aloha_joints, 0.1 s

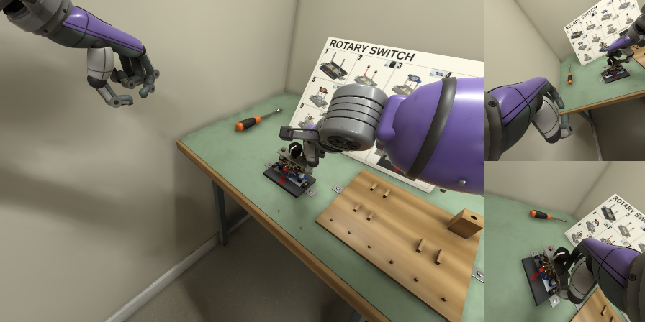R joints 126 20 -99 100 55 -67 76, 566 49 65, 5 2 -100, 96 26 5, 7, tips 18 32 106, 18 63 108, 6 44 74, -10 40 66. L joints 95 92 -29 128 92 -85 33, 400 335 235, 0 0 -100, -100 7 0, 7, tips 18 -31 107, 18 -63 108, 6 -43 74, -10 -40 66. Torso joints 366. Base. Head 25 42. Camera 180 35 394, 67 31 -67, 42 -91 0
[1.650, 1.613, -0.506, 2.229, 1.610, -1.490, 0.576, 0.07, 0.018, -0.031, 0.107, 0.018, -0.063, 0.108, 0.006, -0.043, 0.074, -0.010, -0.040, 0.066, 2.204, 0.347, -1.736, 1.749, 0.954, -1.174, 1.320, 0.07, 0.018, 0.032, 0.106, 0.018, 0.063, 0.108, 0.006, 0.044, 0.074, -0.010, 0.040, 0.066, 0.366, 0.000, 0.000, 0.000, 0.436, 0.734]

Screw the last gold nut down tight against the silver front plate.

[1.650, 1.610, -0.505, 2.227, 1.609, -1.492, 0.576, 0.07, 0.018, -0.031, 0.107, 0.018, -0.063, 0.108, 0.006, -0.044, 0.074, -0.010, -0.040, 0.066, 2.197, 0.344, -1.739, 1.746, 0.947, -1.175, 1.328, 0.04, 0.017, 0.035, 0.107, 0.018, 0.059, 0.108, 0.006, 0.044, 0.074, -0.010, 0.040, 0.066, 0.366, 0.000, 0.000, 0.000, 0.436, 0.734]
